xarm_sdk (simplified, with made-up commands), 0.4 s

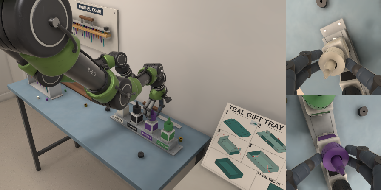R 671 -48 132, -24 3 -97, -96 11 24, 38, tips 0 -27 145, 12 28 146, -12 28 147. L 670 151 134, -15 9 -98, 85 -49 -18, 37, tips 0 27 145, 12 -27 147, -12 -27 147. Base. Camera -93 -639 804, 65 56 -50, 66 -75 3
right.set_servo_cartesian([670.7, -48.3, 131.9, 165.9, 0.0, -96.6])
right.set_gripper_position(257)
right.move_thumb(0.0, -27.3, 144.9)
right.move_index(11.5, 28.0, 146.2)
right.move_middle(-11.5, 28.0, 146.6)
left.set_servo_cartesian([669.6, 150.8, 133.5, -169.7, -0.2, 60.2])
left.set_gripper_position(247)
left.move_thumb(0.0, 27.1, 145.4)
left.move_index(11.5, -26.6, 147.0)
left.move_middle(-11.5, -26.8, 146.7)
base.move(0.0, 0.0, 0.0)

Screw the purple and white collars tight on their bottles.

right.set_servo_cartesian([670.5, -51.6, 129.3, 165.9, -0.3, -154.0])
right.set_gripper_position(152)
right.move_thumb(0.0, -24.1, 144.3)
right.move_index(11.5, 23.1, 145.6)
right.move_middle(-11.5, 22.6, 145.9)
left.set_servo_cartesian([668.2, 148.0, 130.8, -169.9, 0.0, 2.8])
left.set_gripper_position(146)
left.move_thumb(0.0, 21.8, 143.8)
left.move_index(11.5, -20.5, 145.7)
left.move_middle(-11.5, -22.1, 145.0)
base.move(0.0, -0.1, 0.0)
